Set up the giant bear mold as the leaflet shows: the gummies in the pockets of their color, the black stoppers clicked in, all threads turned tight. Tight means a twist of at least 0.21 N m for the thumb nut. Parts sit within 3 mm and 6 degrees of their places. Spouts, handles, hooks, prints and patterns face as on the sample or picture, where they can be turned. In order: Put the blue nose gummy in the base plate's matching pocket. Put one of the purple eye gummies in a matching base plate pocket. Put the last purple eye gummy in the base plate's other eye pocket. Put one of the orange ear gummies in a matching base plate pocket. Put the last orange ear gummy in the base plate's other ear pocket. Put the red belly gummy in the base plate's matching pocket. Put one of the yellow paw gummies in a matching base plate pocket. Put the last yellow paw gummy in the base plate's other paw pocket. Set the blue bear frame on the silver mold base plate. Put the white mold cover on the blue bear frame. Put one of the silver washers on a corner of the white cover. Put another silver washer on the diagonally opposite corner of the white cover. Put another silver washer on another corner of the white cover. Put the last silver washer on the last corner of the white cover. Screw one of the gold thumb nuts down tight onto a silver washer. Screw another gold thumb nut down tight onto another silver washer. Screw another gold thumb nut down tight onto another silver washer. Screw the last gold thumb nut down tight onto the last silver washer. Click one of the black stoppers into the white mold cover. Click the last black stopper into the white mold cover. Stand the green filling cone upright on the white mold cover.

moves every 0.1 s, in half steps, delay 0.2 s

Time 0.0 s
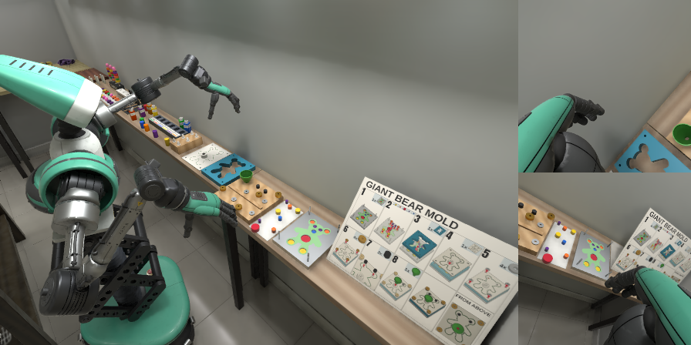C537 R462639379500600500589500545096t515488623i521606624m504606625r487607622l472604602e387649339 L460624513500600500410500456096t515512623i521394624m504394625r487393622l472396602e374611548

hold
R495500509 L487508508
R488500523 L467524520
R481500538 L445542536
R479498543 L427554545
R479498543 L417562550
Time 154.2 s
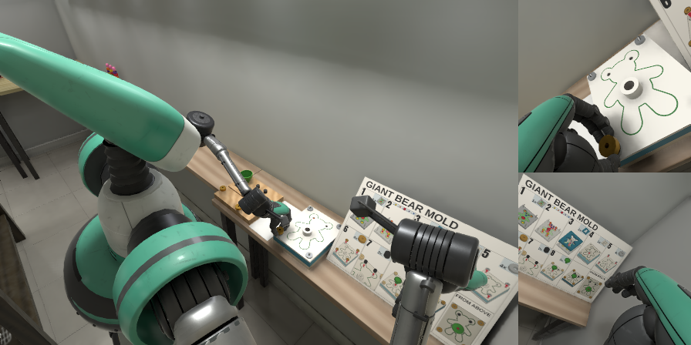C537 R561611315500600500583500555096t515488623i521606624m504606625r487607622l472604602e512626254 L510686415500600499418499443020t516471624i523435625m506436624r490460562l479461556e440612466

L499500501499618501500t498491498r500499497l500500498e443442524
L499500501497602500500
L500500500499576499500r500499498l500499498
L500500500499556499500
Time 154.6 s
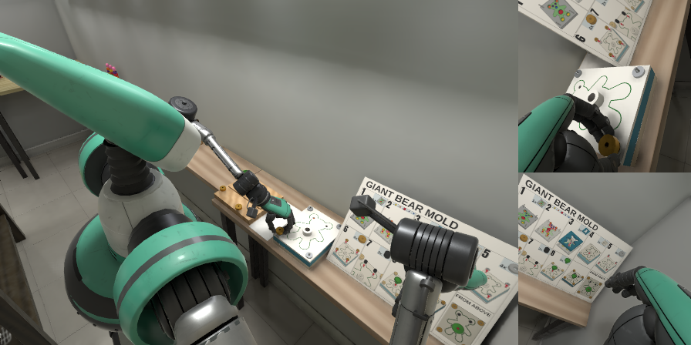C537 R561611315500600500583500555096t515488623i521606624m504606625r487607622l472604602e512626254 L510686415499600500401499517020t516470624i524435625m506436625r490459558l479461553e428601471

L500500500497548500500e529440488
Re500498500 L500500500499546501500r500499499l500499499e537436481
Re500496500 L501500501500544500500t499493498m500504499e529460485
L501500501501544499500t499495498i500503499m500503499l500499499e507508499
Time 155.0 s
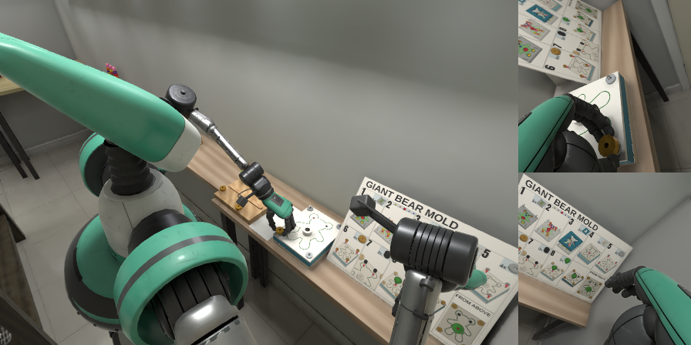C537 R561611315500600500583500555096t515488623i521606624m504606625r487607622l472604602e512626254 L510686415499600499414500551020t515471624i524435625m506435625r490459557l478460552e433591469

L500500500500544500500t499494498r499499499
L500500500500544500500t499492498m500503499e478570514
L499500501499542501500i499504499
L499500501500546500500t500491498e494562502
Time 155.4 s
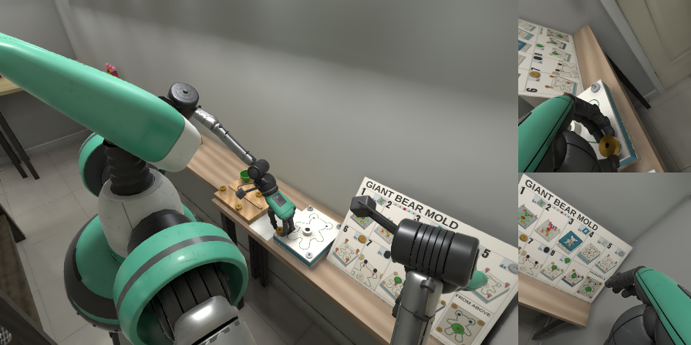C537 R561611315500600500583500555096t515488623i521606624m504606625r487607622l472604602e512626254 L510686415500600500436500577020t515471624i524435625m506436625r490457556l478459551e432596470

L500500500500570500500m500504499
L500500500500594500500i499505499
L500500500500610500500m500505499e568532469
L500500500500614500500
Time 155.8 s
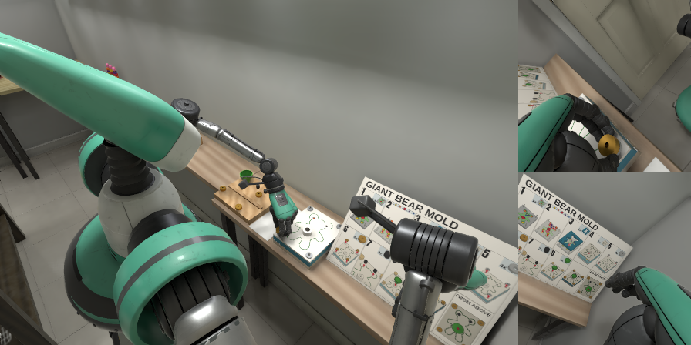C537 R561611315500600500583500555096t515488623i521606624m504606625r487607622l472604602e512626253 L510686415500600500473500596020t515470624i524434625m506436625r490457556l478459551e435608469

L500500500500616500500t500491498e592512447
L499500499500618500500
L499500499501618501500e583498437
L499500501501612501500
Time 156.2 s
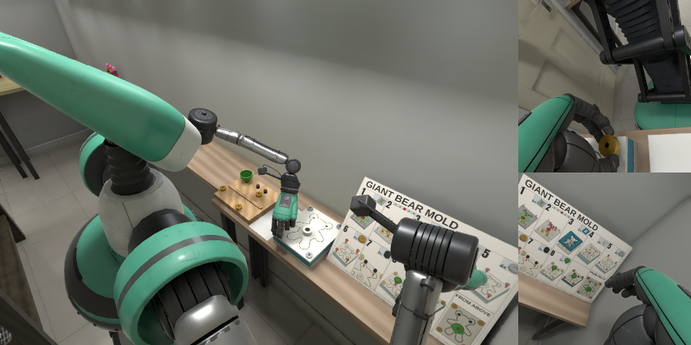C537 R561611315500600500583500555096t515488623i521606624m504606625r487607622l472604602e512626254 L510686415501600499551500586020t515471624i523435625m506436625r490457556l478459551e452611459

L499500501503576500500
hold
hold
hold
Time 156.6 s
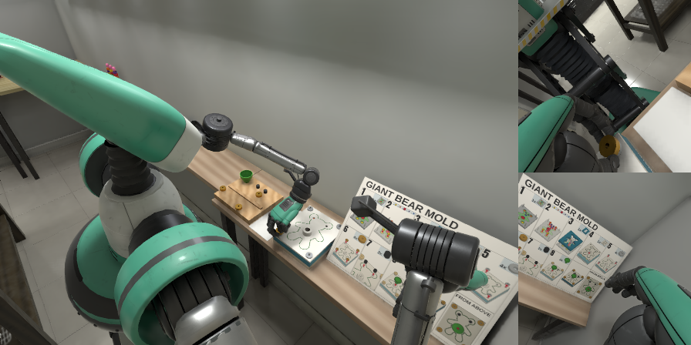C537 R561611315500600500583500555096t515488623i521606624m504606625r487607622l472604602e512626253 L510686415500600499588500548020t515471624i523435625m506437625r490457556l478459551e461611451

hold
L499500501500504500500t500494498i500502499m500502499
L499500501500500500500t500499500i500501500m500501500
L499500501500462500500t500501500i500499500m500499500e483498517
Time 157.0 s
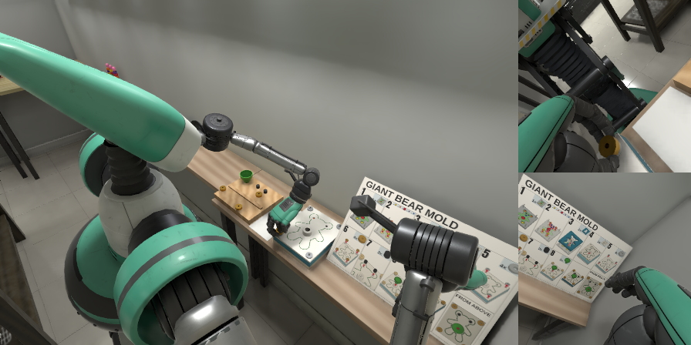C537 R561611315500600500583500555096t515488623i521606624m504606625r487607622l472604602e512626253 L510686415501600500588500547020t515471624i523435625m506436625r489457556l478459551e461611451

L499500501500416500500t500502500i500498500m500498500
L499500501500390500500t501502500i500497500m500497500e431500558
L499500501500384500500t501502500
L499498501499382499500i500499500m500499500e409492560
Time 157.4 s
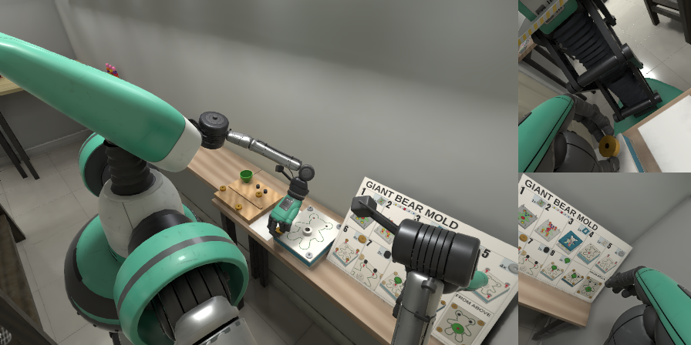C537 R561611315500600500583500555096t515488623i521606624m504606625r487607622l472604602e512626254 L510686415500600500558500581025t514474624i524433625m507434625r489457556l478459551e454611458

L500498500499382499500i500501500
L500498500499382499500e411474544
L499498499499386499500
L499496499497406497500e454450520
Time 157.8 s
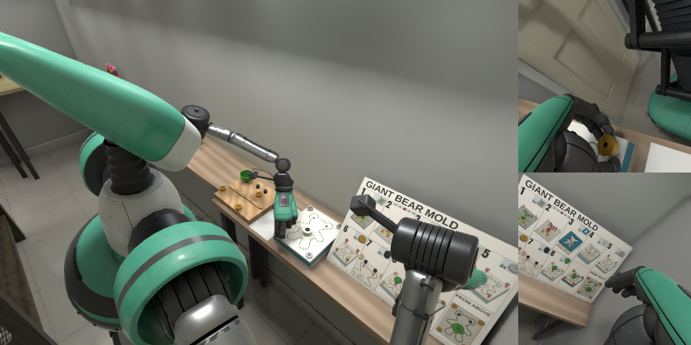C537 R561611315500600500583500555096t515488623i521606624m504606625r487607622l472604602e512626254 L510687415499600501481499598027t515475624i524433625m507432626r489457556l478459551e437609468

L500496500497430497500
L500498500499444499500
L500500500500446500500m500499500r500501501l500501501
L499500499500446500500e499478499
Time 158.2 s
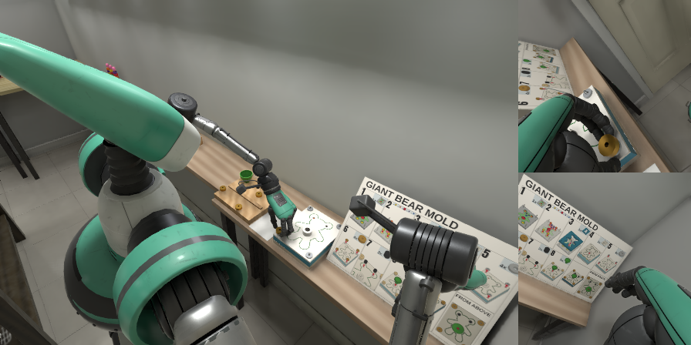C537 R561611315500600500583500555096t515488623i521606624m504606625r487607622l472604602e512626254 L510686415500600500433500574027t515475624i524433625m507433626r489457556l478459551e430599471

L497500497500446500500e481518506
L499500499500444500500e467556511
L500500503500444500500e468570507
L500500503500432500500
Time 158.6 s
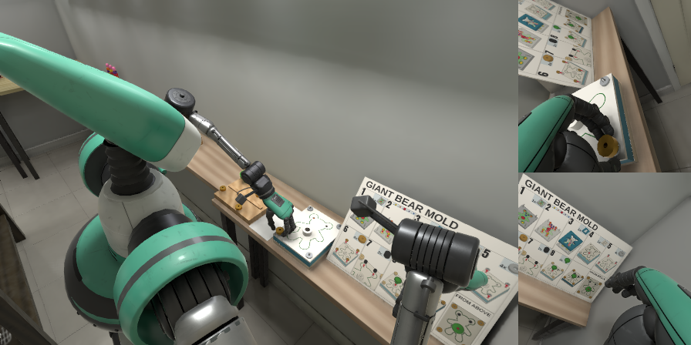C537 R561611315500600500583500555096t515488623i521606624m504606625r487607622l472604602e512626254 L509686415499600500408499540028t515475624i524433625m507431626r490458557l478459552e427601472

L500500503500412500500
L501498499501394499500
L503498500501386499500e560550474
L501498499501384499500
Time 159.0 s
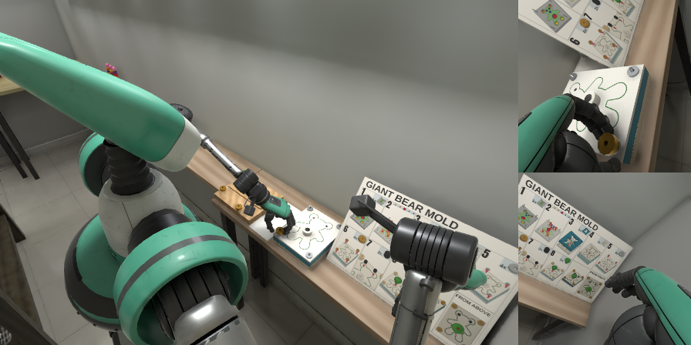C537 R561611315500600500583500555096t515488623i521606624m504606625r487607622l472604602e512626254 L509686415499600499401499488028t515475624i524432625m507431626r490458557l478459552e426613471

L501500499501384499500i499501500e588546451
L500500497503384500500t500495500i500499500m500505500r500501509l501501508
L501500499501384501500t501496499i500501500m500503499l501501507e582550435
L500502497500402503500t500499500m500502500l501501506e566532444
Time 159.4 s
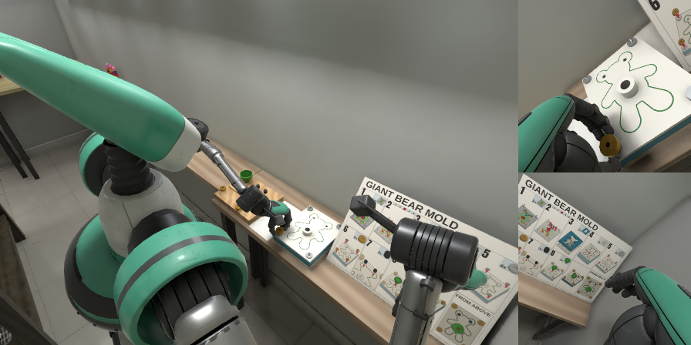C537 R561611315500600500583500555096t515488623i521606624m504606625r487607622l472604602e512626254 L510686415501600499440500420027t515474624i523433625m507432626r490459559l478460553e442623462

L500500497501442501500i500504500m500502500e543506467
L501498499501496501500t501499500i500499500m500501500
L500500500501556501500t501493499i500501500m500503499r500500499l500500499e480464531
L499502501499598501500t501489498i499503499m500504498r500500497l501500497
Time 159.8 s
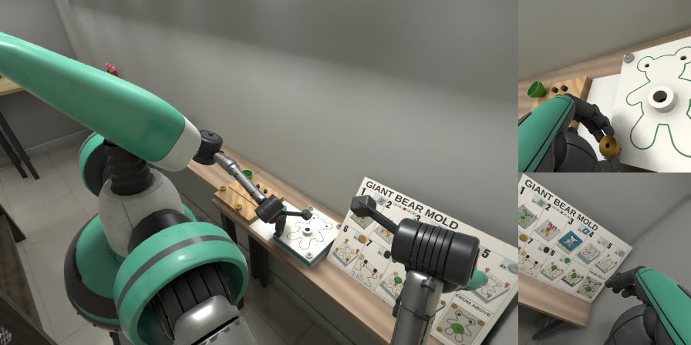C537 R561611315500600500583500555096t515488623i521606624m504606625r487607622l472604602e512626254 L510686415500600499474499403023t515473624i524434625m507435625r490460566l479461559e450626455

L497500503500616500500t500494499i500502500m500503499
L499500501500618500500t500494498r500500497
L499500501500616500500t499493498i500503499m500503499r500500497l501499497
L499500501499616501500t499492498m500504499
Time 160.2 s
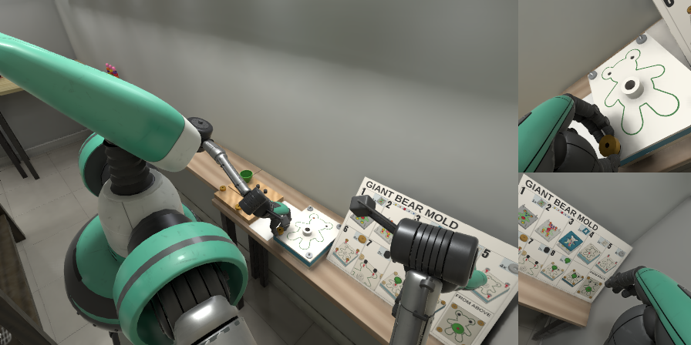C537 R561611315500600500583500555096t515488623i521606624m504606625r487607622l472604602e512626254 L510686415500600500419500441021t516471624i524434625m507436625r490460563l479461557e438617466

L497502500499618501500t499492498i499504499r500500497e440444526
L497500500497608500500t499492498i499505499m499505498r500499497l500500498
L499500501497588500500l500500498
L500500500497572500500m500506498r500499497l500500498
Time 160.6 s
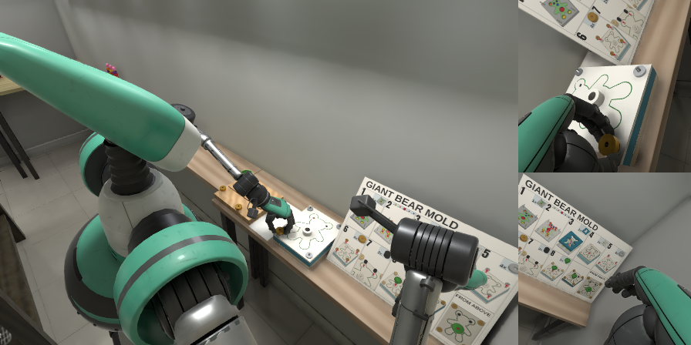C537 R561611315500600500583500555096t515488623i521606624m504606625r487607622l472604602e512626254 L509686415499600500401499517020t516470624i524433625m506435625r490460560l479460554e426607472

L500500500499564499500
L500498500499560499500
L500498500500558500500t499495499i500504499m500504499r500499499l500499499e513504497
L500498500500558500500e500544500
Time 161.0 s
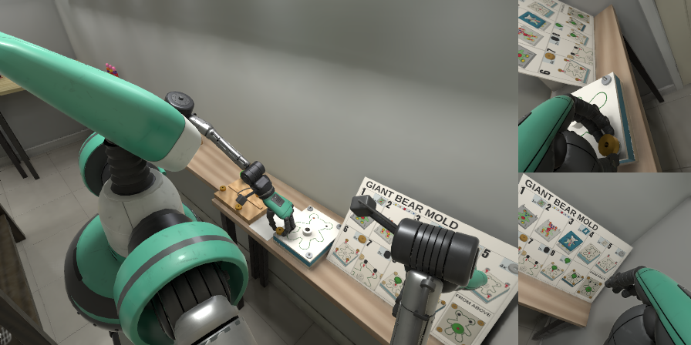C537 R561611315500600500583500555096t515488623i521606624m504606625r487607622l472604602e512626254 L510686415500600500419500559020t515470624i524434625m506435625r490459557l479460552e429599471

L500500500499560501500t499495499i500503499e499564499
L499500501499574501500r500499499l500499500
L499500501500594500500i499503499
L500500500500608500500
